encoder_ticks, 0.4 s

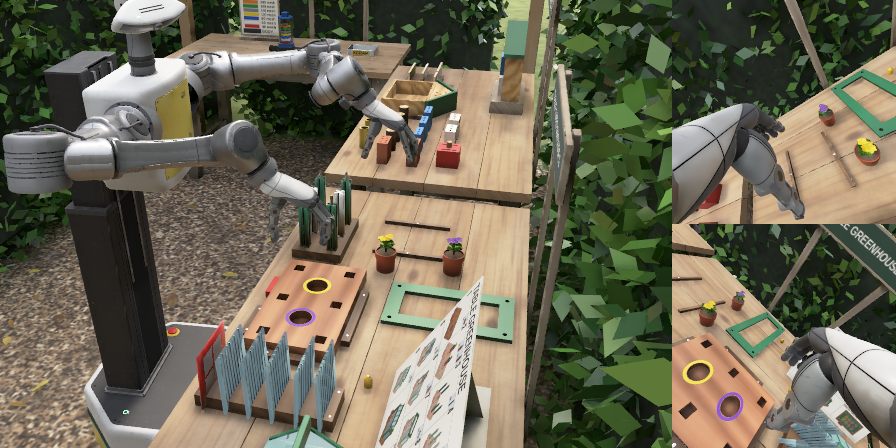R joints 42 105 -40 135 74 -53 50, 528 -402 264, 0 0 -100, 99 13 0, 83, tips 11 2 134, 25 100 135, 6 101 135, -11 100 131. L joints 85 43 -71 111 57 -88 86, 674 31 261, 0 0 -100, -100 0 0, 104, tips 9 10 133, 25 -112 135, 7 -113 135, -11 -113 131. Torso joints 672. Base. Camera 785 -1537 926, -14 87 -48, 99 15 -1
2524,3247,1596,3588,2892,1445,2619,83,11,2,134,25,100,135,6,101,135,-11,100,131,3021,2534,1244,3307,2695,1052,3023,104,9,10,133,25,-112,135,7,-113,135,-11,-113,131,672,0,0,2048

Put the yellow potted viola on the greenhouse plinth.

2603,3028,1553,3552,2824,1347,2560,69,12,14,135,25,94,136,6,96,135,-11,97,131,3020,2534,1244,3309,2695,1052,3024,104,9,10,133,25,-112,135,7,-113,135,-11,-113,131,672,0,0,2048
